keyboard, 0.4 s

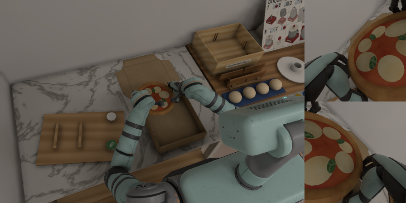R 172 930 664, -5 100 -1, -35 0 94, 30, tips 13 9 91, 13 68 92, 5 36 62. L 16 929 603, 5 100 3, 36 1 -93, 29, tips 13 -11 90, 13 -68 91, 5 -36 61. Base. Camera 1009, 7 83 56, 100 -9 0

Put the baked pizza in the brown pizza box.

R> d47 r1 s44 x1 index 0 1 -1 L> d47 s44 q1
